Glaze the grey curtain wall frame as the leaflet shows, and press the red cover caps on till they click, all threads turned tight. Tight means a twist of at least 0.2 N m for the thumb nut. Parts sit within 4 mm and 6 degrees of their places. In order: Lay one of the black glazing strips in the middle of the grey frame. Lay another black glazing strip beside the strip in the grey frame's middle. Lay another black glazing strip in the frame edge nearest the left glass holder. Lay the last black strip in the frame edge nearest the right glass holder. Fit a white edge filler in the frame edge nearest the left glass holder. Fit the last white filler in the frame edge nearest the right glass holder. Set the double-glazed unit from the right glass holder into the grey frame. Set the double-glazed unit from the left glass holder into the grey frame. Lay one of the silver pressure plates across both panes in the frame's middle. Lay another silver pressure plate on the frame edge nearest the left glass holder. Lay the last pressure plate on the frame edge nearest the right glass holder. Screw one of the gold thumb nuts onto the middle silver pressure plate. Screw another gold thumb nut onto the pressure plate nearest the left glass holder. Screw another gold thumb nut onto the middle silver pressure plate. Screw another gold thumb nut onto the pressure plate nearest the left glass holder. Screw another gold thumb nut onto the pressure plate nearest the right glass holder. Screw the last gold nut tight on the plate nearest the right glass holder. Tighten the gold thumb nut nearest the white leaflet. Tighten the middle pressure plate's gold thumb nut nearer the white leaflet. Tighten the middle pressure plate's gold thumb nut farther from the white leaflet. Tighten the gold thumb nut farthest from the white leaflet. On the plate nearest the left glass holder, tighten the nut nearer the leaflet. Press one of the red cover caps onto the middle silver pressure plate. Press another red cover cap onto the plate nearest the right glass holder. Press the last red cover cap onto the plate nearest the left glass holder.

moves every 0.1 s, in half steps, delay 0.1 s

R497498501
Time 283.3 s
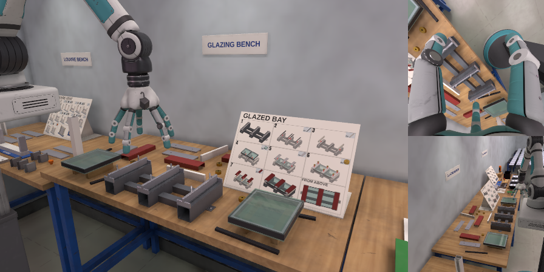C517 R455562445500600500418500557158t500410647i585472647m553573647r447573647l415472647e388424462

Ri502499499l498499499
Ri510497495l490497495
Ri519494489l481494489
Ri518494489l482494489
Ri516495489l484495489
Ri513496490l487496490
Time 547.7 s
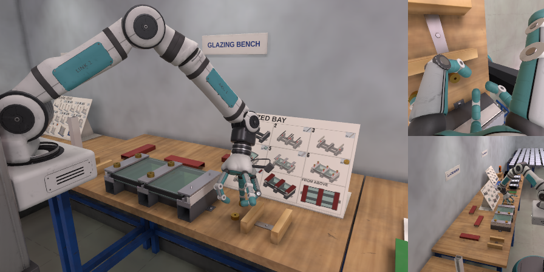C517 R519612436482585451402483508037t500473633i613464629m516522632r484522632l381461622e461488443

Rl507502506
hold
Rl504501503
Rl503501503
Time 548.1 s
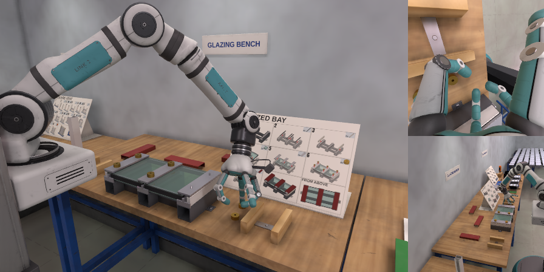C517 R519611435482586452402484508037t500473633i613464629m516522632r484522632l386462627e461487441

R496500494
R496490494l503501504
R498478499l504502505
R505466513l505502505
R512464526499506497500l501501501
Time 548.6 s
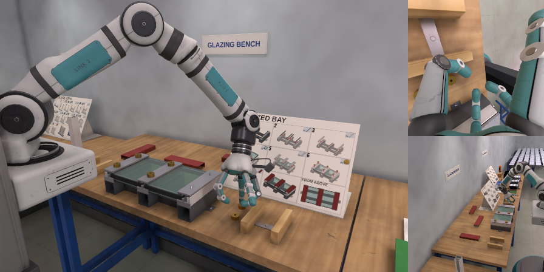C517 R519609435481585451402483508037t500473633i613464629m516522632r484522632l388463629e460486441

R518474536505530480500l499500499
R520488541511558463500
R519496538515574456500
R515502532517582457500l496499496
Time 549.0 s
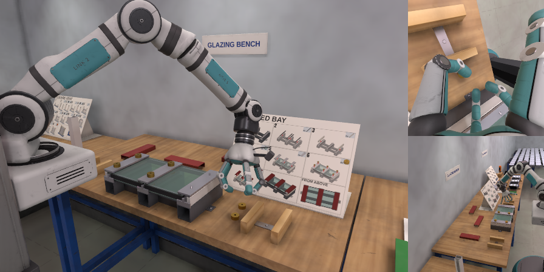C517 R523605442483589458404496529037t500473633i613464629m516522632r484522632l391465633e459484442

R513508529518584460500
R513512524520586465500
R509520518524588469500l496499496
R505530512524588474500
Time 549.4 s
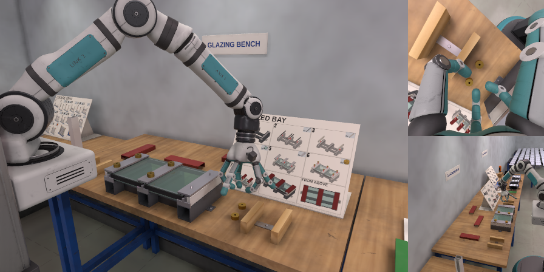C517 R526607449491597478441513580037t500473633i613464629m516522632r484522632l390464632e457481439

R501542512523582480500
R498550517522570486500
R499542533514540494500
R501528543505514498500
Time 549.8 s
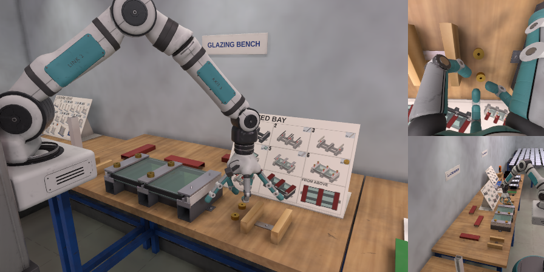C517 R528616453499600498498502600037t500473633i613464629m516522632r484522632l389464631e458481436

R500512531
R497502510
hold
hold
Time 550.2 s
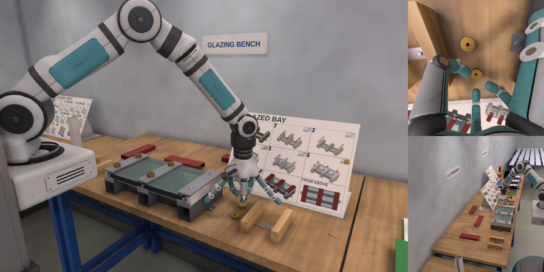C517 R528620460500600500505500600037t500473633i613464629m516522632r484522632l389464631e460484439

hold
hold
R499516502
R500532504
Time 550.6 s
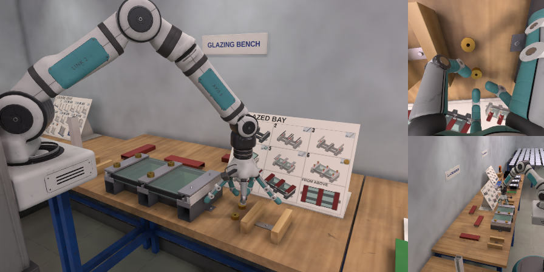C517 R528620460500600500504500600037t500473633i613464629m516522632r484522632l389464631e460484438

R500538504
R497534501
R496520498
hold
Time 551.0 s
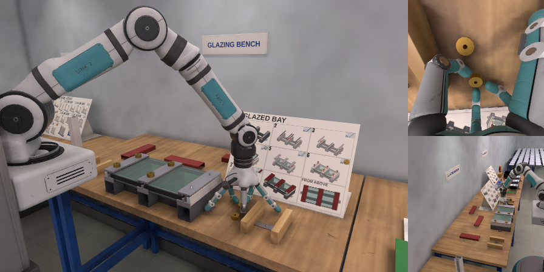C517 R528628460499600500504500600037t500473633i613464629m516522632r484522632l389464631e463489440

hold
hold
R500500500t500502500m499499500r501499500l498499498
Rt500505500m497496500r503496500
R497500501
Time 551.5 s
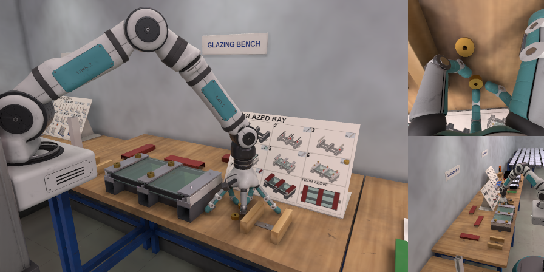C517 R528628460500600500504500600036t500474633i613464629m515521632r485522632l389464631e463490440

Rt500505500m497496500r503496500
Rt500504500m497496500r503496500
Rt500504500m497496500r503496500
Rt500504500m497496500r503496500
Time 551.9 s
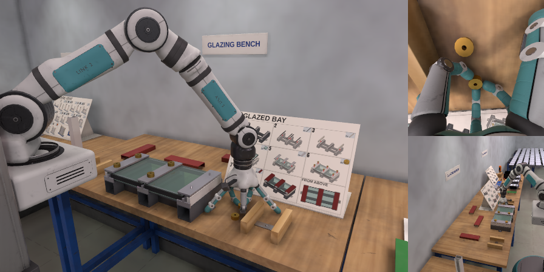C517 R528628460500600500504500600025t500480633i613464629m512516633r488517633l389464631e463490440

Rt500499500m497496500r499500500
Rt500501499m499499499r500499499
Rt500504497i497501503m498498497r502497497l501500500
R501496498i494502505l504501503
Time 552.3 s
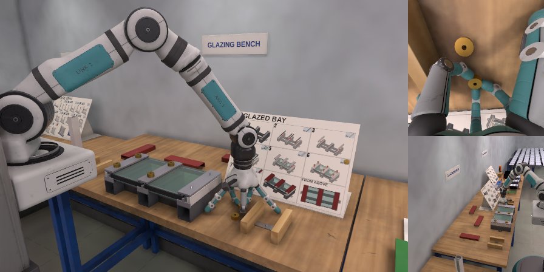C517 R528628460500600500504500600022t500480633i613464629m510514633r488516633l389464631e463490440

R508480502m499498498l506502505
R516462508i494502505r502496498l505502504
R529444514t500504497i494502505m499497498l503501503
R536428518500498500500i494502505l502501501
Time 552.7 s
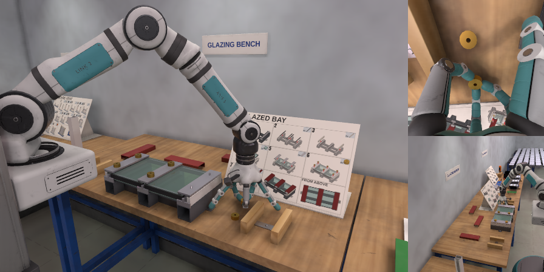C517 R531623462500600500504500600021t500481632i606466635m510514632r489516632l398467639e463489440

R522410513500492500500t500505497i494502504m498497498r503496497l501500500
R498398508501484498500i493502504m497496498r503495497l502500501
R465402512501478498500t500506496i493502504m497496497r503494496l505502503
R437420520500474500500i493502504l506502504
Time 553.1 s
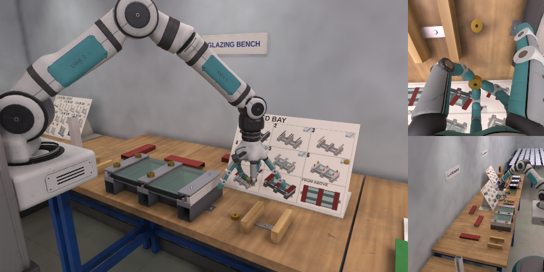C517 R534604464501600501496499600020t500482632i598468640m510514632r489516632l400467640e458482439

R416450530499474502500i493502504
R404476535499474502500i493502503l504501502
R400494535500478500500
R406500532500482500500t500505496i497501501m498497498r502495497
